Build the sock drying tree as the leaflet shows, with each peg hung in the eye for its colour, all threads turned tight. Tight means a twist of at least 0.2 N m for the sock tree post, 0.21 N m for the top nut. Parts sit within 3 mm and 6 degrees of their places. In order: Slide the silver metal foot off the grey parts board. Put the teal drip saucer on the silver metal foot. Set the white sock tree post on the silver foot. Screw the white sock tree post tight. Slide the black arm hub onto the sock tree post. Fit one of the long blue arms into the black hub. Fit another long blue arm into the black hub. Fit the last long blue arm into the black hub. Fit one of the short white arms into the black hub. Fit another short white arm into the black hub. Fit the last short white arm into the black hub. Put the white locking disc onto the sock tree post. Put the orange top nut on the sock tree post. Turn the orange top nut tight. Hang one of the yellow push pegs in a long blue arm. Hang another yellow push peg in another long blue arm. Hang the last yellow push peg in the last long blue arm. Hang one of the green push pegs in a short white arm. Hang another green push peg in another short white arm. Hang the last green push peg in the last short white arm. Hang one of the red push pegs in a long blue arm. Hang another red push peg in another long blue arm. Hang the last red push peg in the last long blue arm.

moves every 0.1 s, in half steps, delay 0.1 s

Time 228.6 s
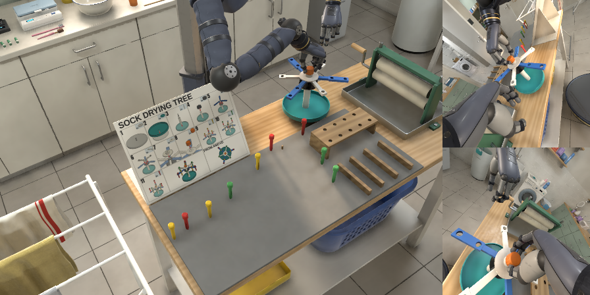C545 R568734585499600500598501517023t514526624i524564625m506564625r490543556l478541551e489697524 L590734635500600500522500597035t515478624i523428625m506428625r490460566l479461560e567691730

R498502502498598500500
R498502502498592500500
R498502502498582502500
R498502502500552502500
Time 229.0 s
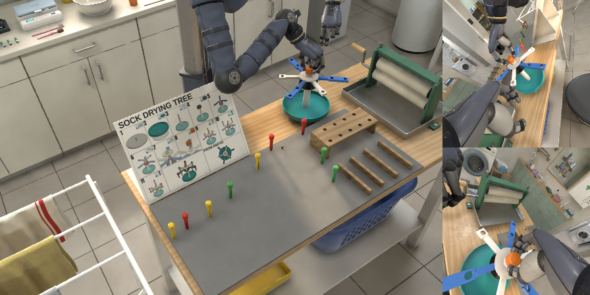C545 R568734585500600501587500451023t515526624i524564625m506564625r490543556l478541551e494710542 L590734635500600500522500597035t515478624i523428625m506428625r490460566l479461560e567691730

hold
hold
R498502504
hold
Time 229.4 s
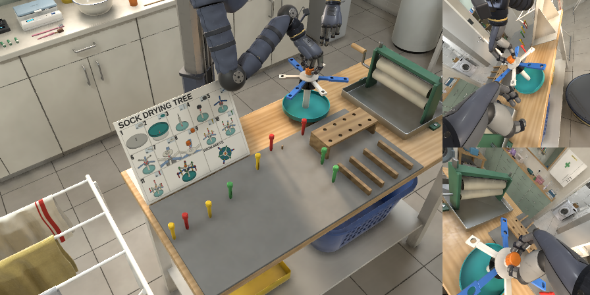C545 R568734584500600501578501438023t515526624i524564625m506564625r490543556l478541551e495711545 L590734635500600500522500597035t515478624i523428625m506428625r490460566l479461560e567691730

hold
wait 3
Rt503514497i498492498m500494498
R498500502500498500500t501504499i499498499m500498499
R498500502500496500500t500499500i500501500m500501500
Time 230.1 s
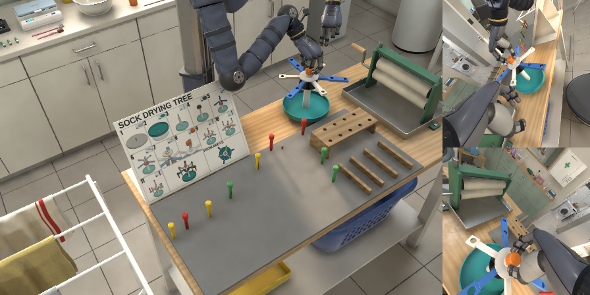C545 R568734585500600500578500438023t515525624i524564625m506564625r490543556l478541551e495711545 L590734635500600500522500597035t515478624i523428625m506428625r490460566l479461560e567691730

R498500502500488500500t500498500i500502500m500502500
R498500502500458500500t500497500i500503500m500503500e488478453
R500500500500424500500t500495500i500505500m500505500
R500498498502404500500t500496500i500506500m500507500r500500503l501498502
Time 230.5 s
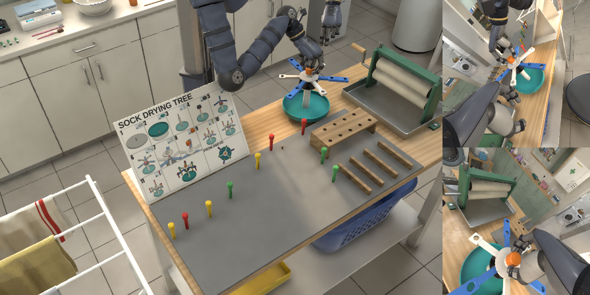C545 R568734585500600500590500457029t515523624i524567625m506568625r490543556l478541551e492707536 L590734635500600500522500597035t515478624i523428625m506428625r490460566l479461560e567691730

R498498496502398500500t500498500i500505500r500499504l500498505
R498498498502394500500m500503500r500498507l500499504
R500498500502394500500l500499503
R502496500502396498500r500500503l500500502
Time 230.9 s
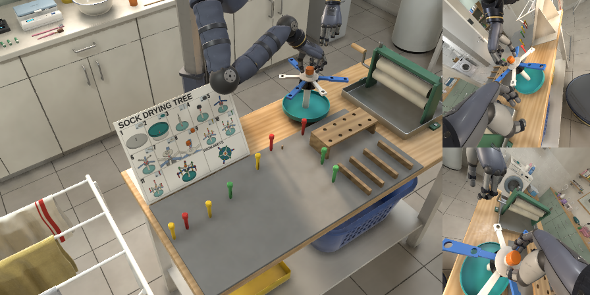C545 R567734585499600499595502531038t514520624i524573625m506574625r490541562l478540555e489692519 L590734635500600500522500597035t515478624i523428625m506428625r490460566l479461560e567691730

R504496500502398498500r500500502e542414451
R504498498502400498500r500500502l501500502e566400459
R504498494502404500500l501500502e572416478
R502498496502402500500r500499501
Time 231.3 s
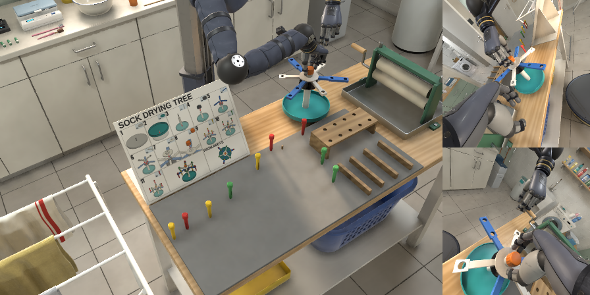C545 R568734585500600498549501587038t514520624i524573625m506574625r490541565l479539557e501674511 L590734635500600500522500597035t515478624i523428625m506428625r490460566l479461560e567691730

R502498500502398500500r500499501l500500502
R500496502502394500500
R500498502500392500500e584494547
R502498502500392502500
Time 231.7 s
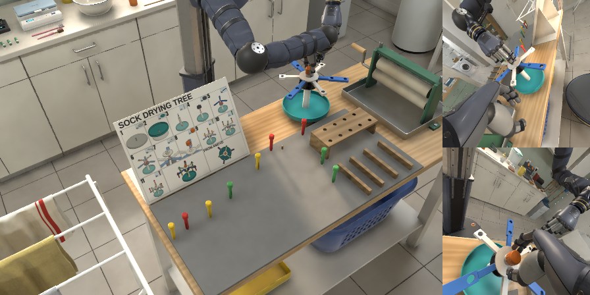C545 R568734584501600500476501597038t514520624i524573625m506574625r490540566l479539559e516673518 L590734635500600500522500597035t515478624i523428625m506428625r490460566l479461560e567691730

R502498502500394502500
R500498502500394502500e575486561
R500500500498394500500
R500498498498398500500
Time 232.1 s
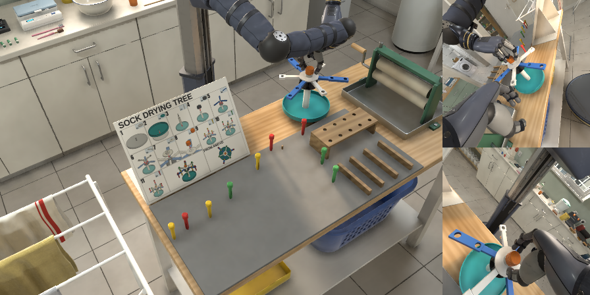C545 R568734585500600501414500552038t514520624i524573625m506574625r490540566l479539560e532670530 L590734635500600500522500597035t515478624i523428625m506428625r490460566l479461560e567691730

R500498500498406500500e554466549
R500498500498436500500e541460532
R500498500498472500500
hold
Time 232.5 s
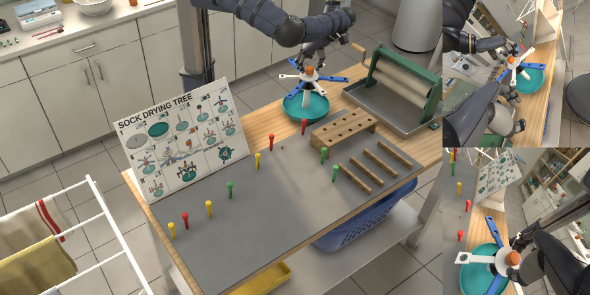C545 R568734585500600500400500498038t514520624i524573625m506574625r490540566l479539560e540665537 L590734635500600500522500597035t515478624i523428625m506428625r490460566l479461560e567691730

R500500498
hold
hold
R502500500500502502500t501505500i500494500m500494500
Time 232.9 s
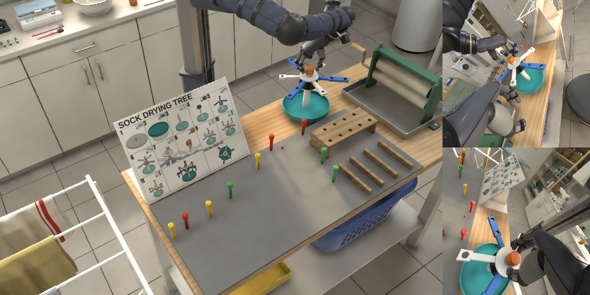C545 R568734584500600500400500497038t514520624i524573625m506574625r490540566l479539560e540665537 L590734635500600500522500597035t515478624i523428625m506428625r490460566l479461560e567691730

R502500502t501511500i500488500m500488500
Rt500511500
Rt500501500i500500499m500500499
Rt500505498i499498498m500500498r500500498l500500498
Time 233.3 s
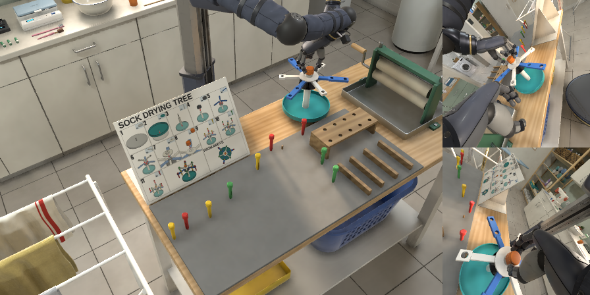C545 R568734585499600500400499498025t515526625i525566626m506566626r490540566l479539560e540665537 L590734635500600500522500597035t515478624i523428625m506428625r490460566l479461560e567691730

R502500500500506500500t501513496i498495498m500497497r500500497
R502500500500534500500t502516495i498492498m500494497l501500497
R500500498500566500500t502516496i499490498m500492498r500500497l501501497
R498498498500588500500i499489497r500500497e458510452
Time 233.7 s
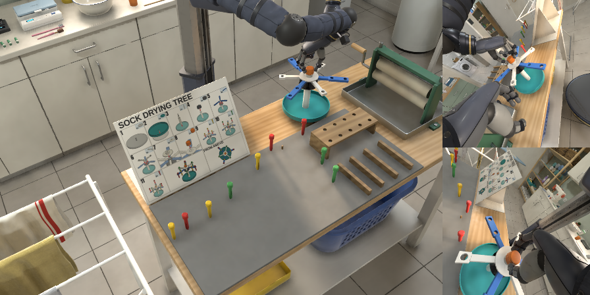C545 R568734585499600500401500515023t515529623i524568625m506567624r490540563l479539557e537667534 L590734635500600500522500597035t515478624i523428625m506428625r490460566l479461560e567691730

R498498498500596500500t502514496m500492498r500500497l500500498
R498500498500598500500t502515496r500500497l500500498
R498500500500600498500i498491498l500500498e433508440
R498500500500600498500t503515496r500501497l500501498 L500500500
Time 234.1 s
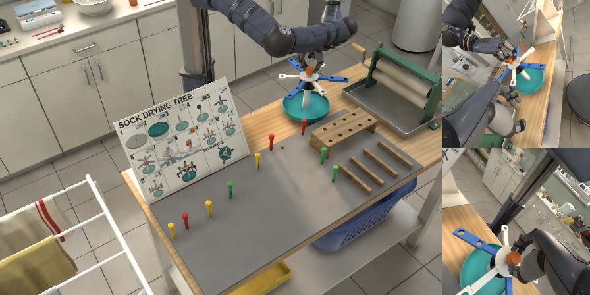C545 R568734585499600500434500576023t514528624i524567625m506566625r491540560l479540554e524669522 L590734635500600500522500597035t515478624i523428625m506428625r490460566l479461560e567691730

R498500498500600500500
R498500498500598500500
R498500500500598498500r499501499l500501498e431490458
R498500500500594498500
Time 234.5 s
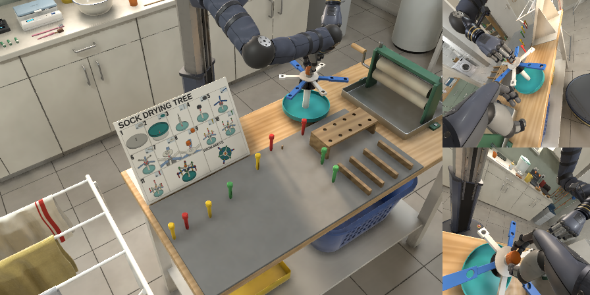C545 R568734584499600499502501600023t514528624i524567625m506566625r491541557l479541552e509668512 L590734635500600500522500597035t515478624i523428625m506428625r490460566l479461560e567691730

R498500500500588498500e444508479
R498500502500586500500t503516495r500501499e436550497
R498500502500588500500e430588518
R498500502498592500500e439596533
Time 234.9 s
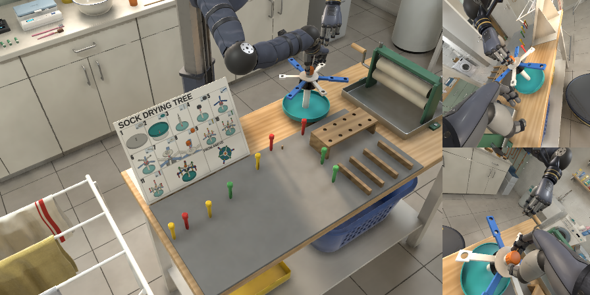C545 R568734585499600500563501578023t514528624i524566625m506566625r490542556l478541551e496677511 L590734635500600500522500597035t515478624i523428625m506428625r490460566l479461560e567691730

R498500502498598500500
R498502502498600500500
R500502502498600500500
R500500502496596500500
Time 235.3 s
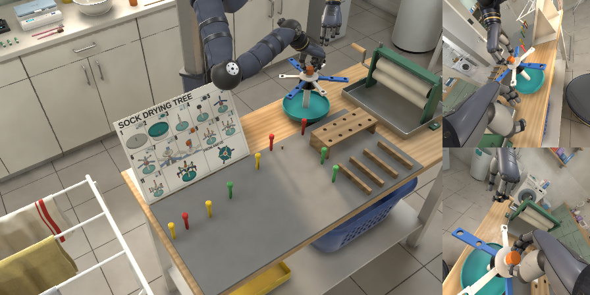C545 R568734585499600501598501517023t514528624i524566625m506566625r490542556l478541551e490694521 L590734635500600500522500597035t515478624i523428625m506428625r490460566l479461560e567691730

R500500502496590500500
R500500502498566500500
R500500502498532502500
hold
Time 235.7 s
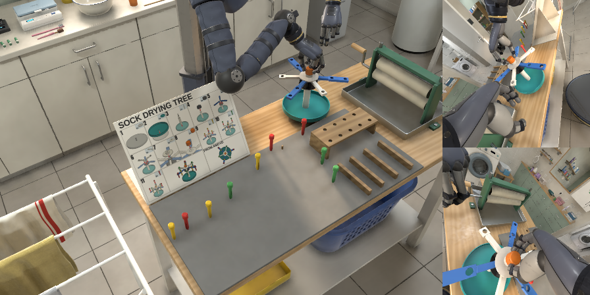C545 R568734585500600501593500463023t514528624i524566625m506566625r490542556l478541551e494704533 L590734635500600500522500597035t515478624i523428625m506428625r490460566l479461560e567691730

hold
Rt504512497i499493498m500495498r500501500
R500498500500498500500t501504499i500498499m500498499
R500498500500496500500t499499500i500501500m500501500r500499500
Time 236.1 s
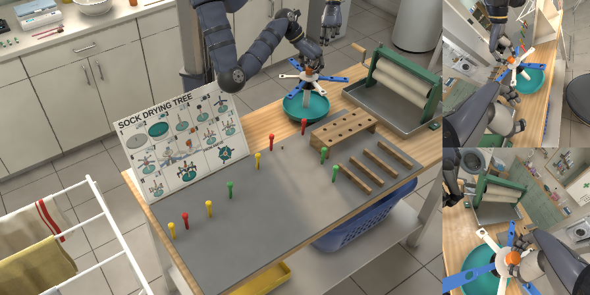C545 R568734585500600500592500462023t515528624i524566625m506566625r490543556l478541551e494704533 L590734635500600500522500597035t515478624i523428625m506428625r490460566l479461560e567691730

R498498502500488500500t499498500i500502500m500502500r500499500
R498500502500460500500t500497500i500503500m500504500
R498500500500432500500t500496500i500504500m500504500e481450436
R498500498500414500500t500496500i500505500m500505500r500500503l500500503
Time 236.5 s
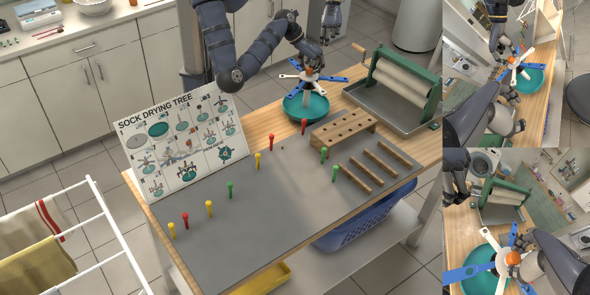C545 R568734585500600500598500482029t514525624i524569625m506569625r490542556l478541551e492699526 L590734635500600500522500597035t515478624i523428625m506428625r490460566l479461560e567691730

R498500498502404500500t500497500i500503500r500499504l500499503
R500500498502402500500t501498500r500499507l501498506
R500498500502402500500l500499504
R502498500502404500500r500499504l500500503e535430465
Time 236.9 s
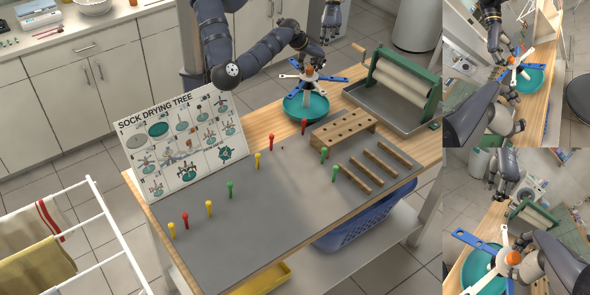C545 R567734585500600499587501549037t515521624i524573625m506573625r490541562l479540555e492684514 L590734635500600500522500597035t515478624i523428625m506428625r490460566l479461560e567691730

R504500498502408500500r500500502l500500502
R502500498502412500500r500500502
R500498500502410500500
R500500500500408500500l500500501
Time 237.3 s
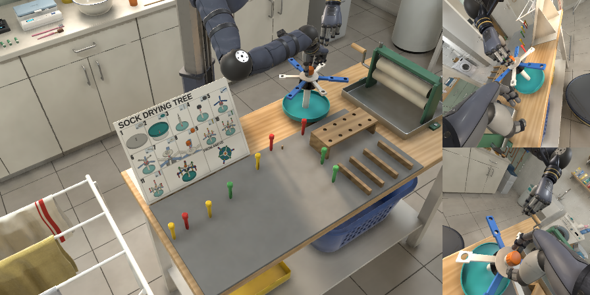C545 R567734585500600499537501593037t515521624i524573625m506573625r490540565l478540558e502675512 L590734635500600500522500597035t515478624i523428625m506428625r490460566l479461560e567691730

R502500500500404500500
R502500502500402502500
R502500502500400502500
R500500502500400502500l501499501e580488551
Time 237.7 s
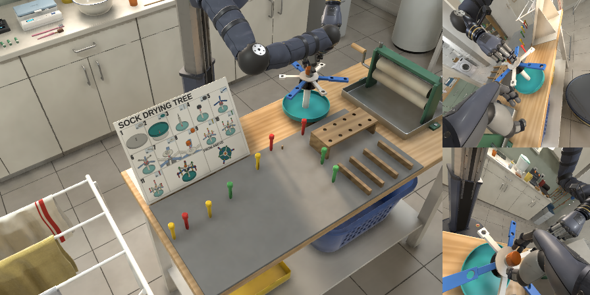C545 R568734585501600500468500595037t515521624i524573625m506573625r490540566l478540559e517675520 L590734635500600500522500597035t515478624i523428625m506428625r490460566l479461560e567691730

R500500500498402500500
R500500500498402500500e574472552
R498500500498400502500
R500498498498406502500
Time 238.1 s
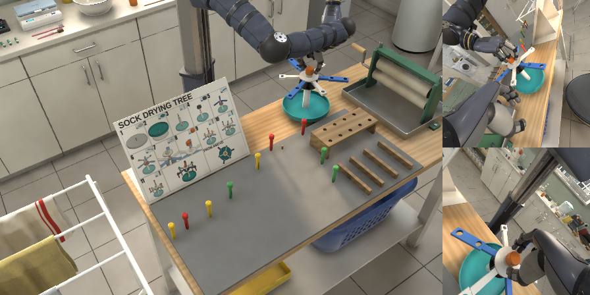C545 R568734585501600501413500549037t515521624i524573625m506573625r490540566l479539560e532671531 L590734635500600500522500597035t515478624i523428625m506428625r490460566l479461560e567691730

R500500500498414500500e548470544
R500500500498438500500e538462529
R500500498498472500500
hold
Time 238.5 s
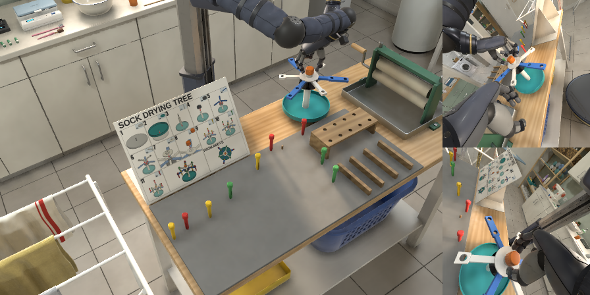C545 R568734585500600500400500497037t515521624i524573625m506573625r490540566l479539560e540665537 L590734635500600500522500597035t515478624i523428625m506428625r490460566l479461560e567691730

hold
Ri500499500
Rt500508500i500491500m500492500
Rt500511500i500488500m500489500
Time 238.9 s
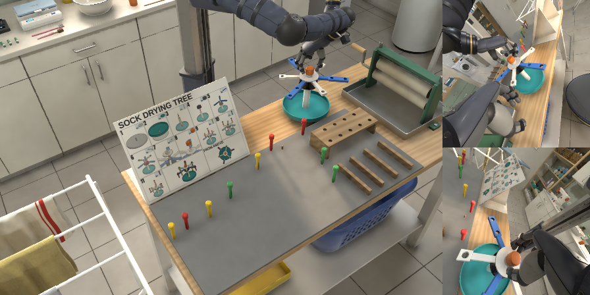C545 R568734584500600500400500497037t515521624i524572625m506573625r490540566l479539560e540665537 L590734635500600500522500597035t515478624i523428625m506428625r490460566l479461560e567691730

Rt500508500i500493500m500492500
Rt500503499i499500499m500501499l500500499
Rt501510497i499497498m500498498r500500497l500500498
Rt501517495i498493497m500495497l501500497
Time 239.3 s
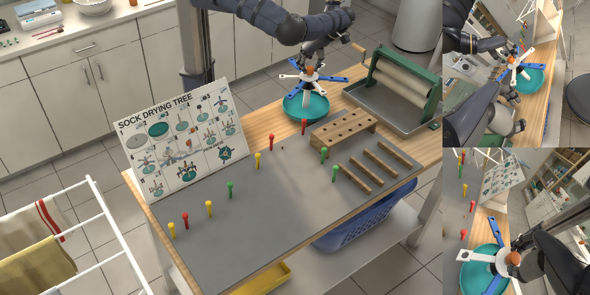C545 R568734585500600500400500497025t515527624i524566625m506567625r490540565l479539559e540665537 L590734635500600500522500597035t515478624i523428625m506428625r490460566l479461560e567691730

R500500500500522500500m500494498r500500497
R500498500500556500500t501516496i499491498m500492498r500500497l501501497
R498498500500582500500e463510459
R498498500500594500500r500500497l500500498
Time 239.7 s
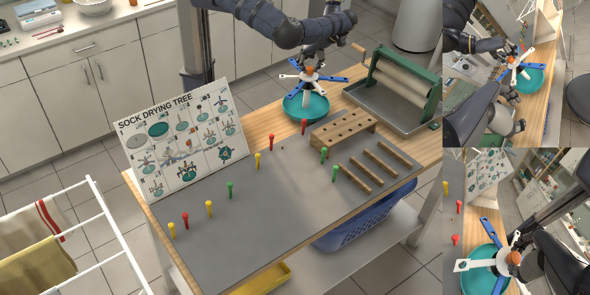C545 R568734584500600499405500532023t515528624i524565625m506567625r490540561l479540555e535667532 L590734635500600500522500597035t515478624i523428625m506428625r490460566l479461560e567691730

R500498500502598500500r500500497l500500498
R500498500502598500500e433510440
R500500500500598500500t502516495r499501497l500501498
R500500500500600500500
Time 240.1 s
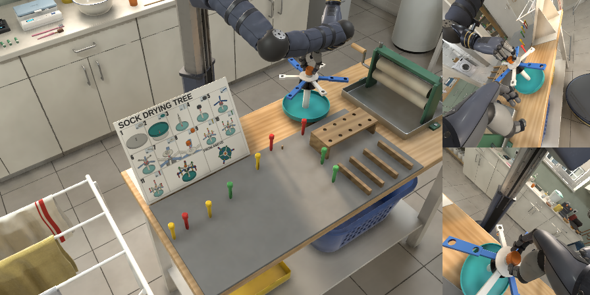C545 R568734584499600499451500587023t515528624i524565625m506567625r490540558l479540553e522669521 L590734635500600500522500597035t515478624i523428625m506428625r490460566l479461560e567691730

R498500498500600498500e422498447
R498500498500598498500r500501499l500501499
R500500498500596500500
R500500500500590500500
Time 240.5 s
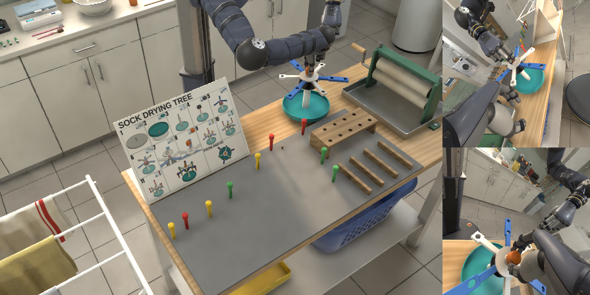C545 R568734584499600500522501598023t515528624i524566625m506567625r490542557l478541552e506669511 L590734635500600500522500597035t515478624i523428625m506428625r490460566l479461560e567691730

R498500500500586498500m499492497r500501499l500501499e439530489
R498500502500588500500e429576510
R500500500500592500500e431598530
R500500500498596500500
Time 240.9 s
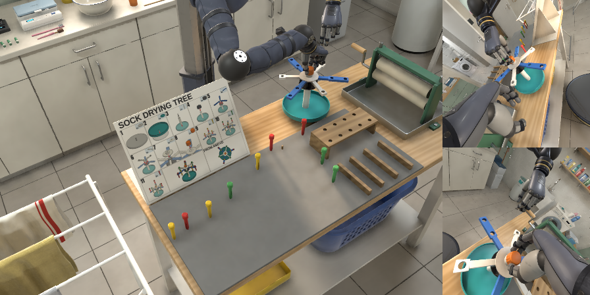C545 R567734585500600500576500565023t515528624i524565625m506567625r490542556l478542551e493681513 L590734635500600500522500597035t515478624i523428625m506428625r490460566l479461560e567691730

R500500500498598500500
R500500500498600500500
R500500498498600500500
R500500498498592500500
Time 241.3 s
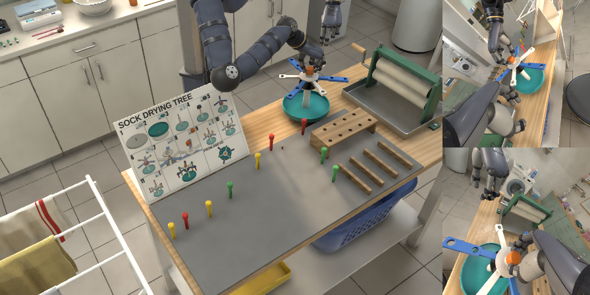C545 R567734585500600500600500497023t515528624i524566625m506567625r490542556l478542551e490697524 L590734635500600500522500597035t515478624i523428625m506428625r490460566l479461560e567691730

R500500500498578500500
R500500500498546500500
hold
R498500498
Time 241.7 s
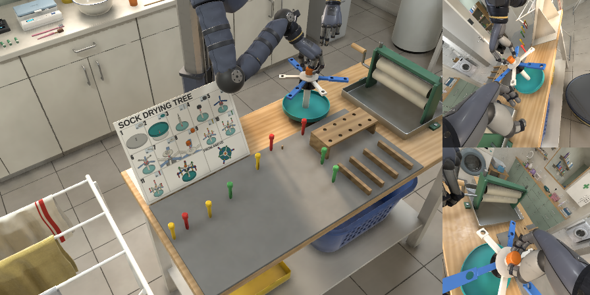C545 R568734585501600500592499461023t515528624i524565625m506567625r490542556l478542551e493705534 L590734635500600500522500597035t515478624i523428625m506428625r490460566l479461560e567691730

hold
hold
R498498498500498502500t502514496i498492498r500501500
Rt501506499i499497499m500497499
R498498498500496500500t500499500i500501500m500501500r500499500
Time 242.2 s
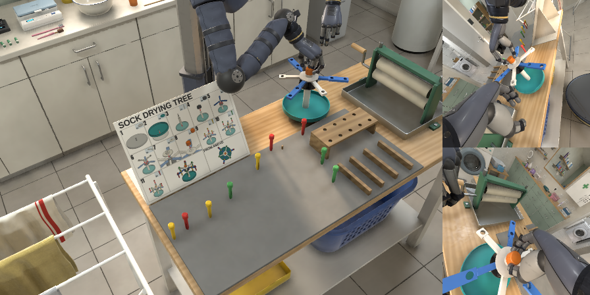C545 R568734585500600500593500462023t516528624i524566625m506567625r490543556l478542551e493705534 L590734635500600500522500597035t515478624i523428625m506428625r490460566l479461560e567691730

R498498500500488500500t500498500i500502500m500502500r500499500
R498500500500460500500t499497500i500503500m500503500
R498500500500430500500t499497500i500503500m500504500
R498500500500412500500t499495500i500505500m500504500r500499502l500499501
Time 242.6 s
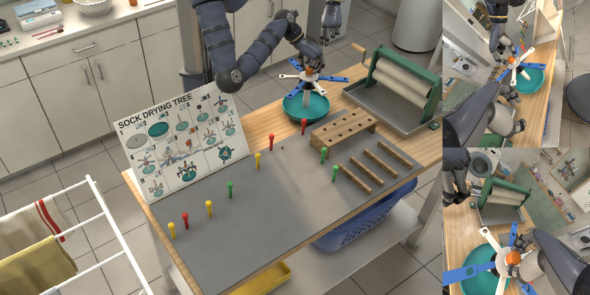C545 R567734585500600499598500481029t516525624i524569625m506569625r490542556l478542551e491700527 L590734635500600500522500597035t515478624i523428625m506428625r490460566l479461560e567691730

R498500500502404500500r500499506l501498505e490424427
R500500500502400500500r500499505l500498504
R502500500502402500500l501498504
R502498502504406500500r500500502l500499504
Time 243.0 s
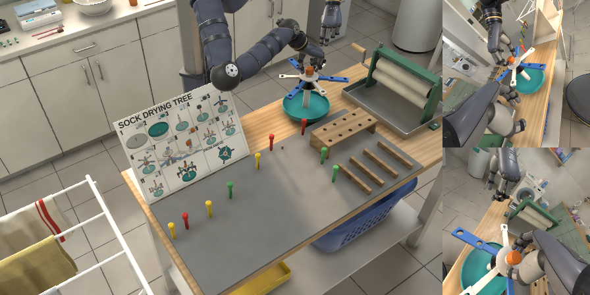C545 R567734585500600499587501550037t515521624i524573625m506573625r490541561l478540555e492684514 L590734635500600500522500597035t515478624i523428625m506428625r490460566l479461560e567691730

R502498500504408500500r500500502e544440478
R502498498502410500500
R502498500502410500500m501501500r500500502l501500502
R500498502502406500500r500500502
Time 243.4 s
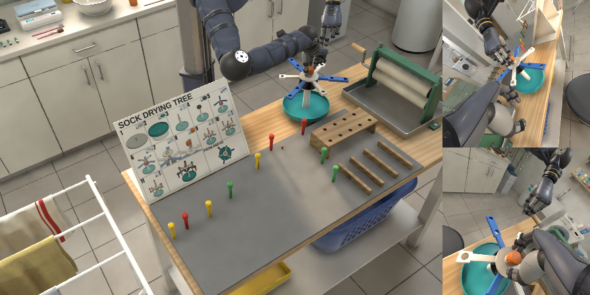C545 R567734585500600499537501593037t515521624i524573625m506573625r490541563l478539558e502675512 L590734635500600500522500597035t515478624i523428625m506428625r490460566l479461560e567691730

R502498502502404500500
R502500502500402500500r500500502
R500500502500402502500
R500498500500402502500
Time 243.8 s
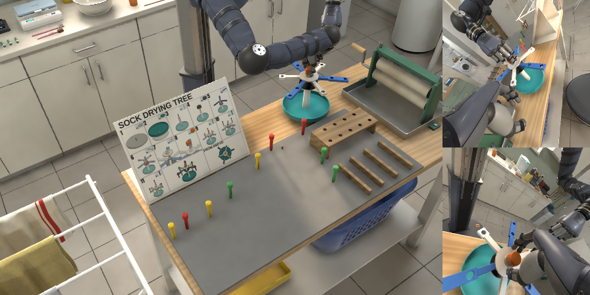C545 R568734585501600500467500594038t515521624i524573625m507574625r490541565l479539560e517675520 L590734635500600500522500597035t515478624i523428625m506428625r490460566l479461560e567691730

R500500500500400500500e578480553
R500500502498400500500e576470553
R500500500498402500500
R500500500498406502500
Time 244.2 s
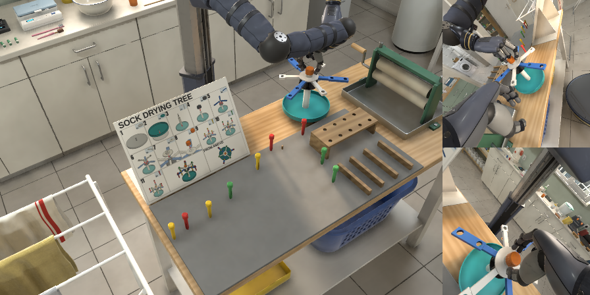C545 R568734585501600501412500548038t515521624i524573625m507574625r490541566l479539560e532671531 L590734635500600500522500597035t515478624i523428625m506428625r490460566l479461560e567691730

R500500500498414500500e550468544
R502500500498440500500e540460529
R500500498498474500500
hold
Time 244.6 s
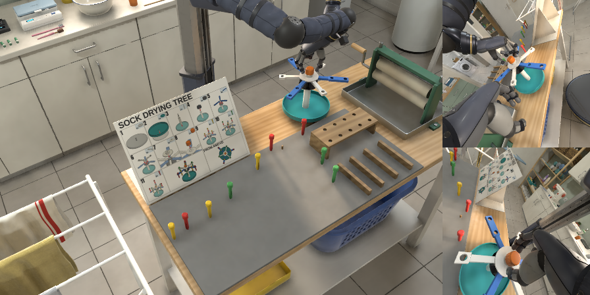C545 R568734585500600500400500497038t515521624i524573625m507574625r490541566l479539560e539665537 L590734635500600500522500597035t515478624i523428625m506428625r490460566l479461560e567691730

hold
R500500500500500500500i500499500
R500498500t500508500i500491500m500491500
R502498500t500511500i500488500m500489500
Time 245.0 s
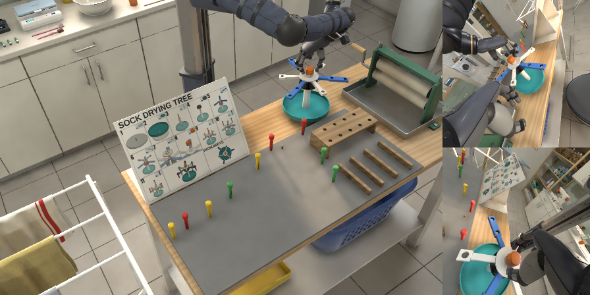C545 R568734585500600500400500497037t515521624i524572625m507574625r490541566l479539560e540665537 L590734635500600500522500597035t515478624i523428625m506428625r490460566l479461560e567691730

Rt500508500i500495500m500492500
Rt500504499i499498499m499500499r500500499l500500499
Rt501511497i498495498m499497498r500500497l500500498
R500500500500506502500t502517495i498491497m499493497l500500497
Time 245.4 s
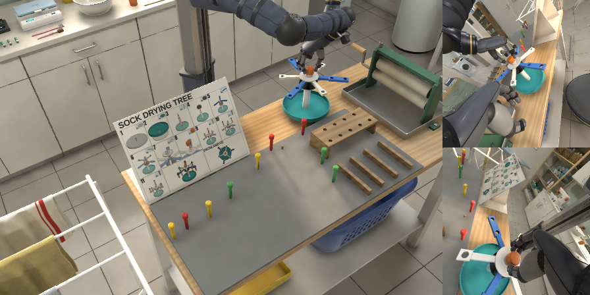C545 R568734585500600500400500497026t515527624i524567626m506568625r490541565l479539559e540665537 L590734635500600500522500597035t515478624i523428625m506428625r490460566l479461560e567691730

R500500500500534502500r500500497l501500497
R500500500500568500500t502517495i499489497m500491497r500500497
R498500500500588498500l501501498e458512452
R498500498500596498500r499500497l500500498
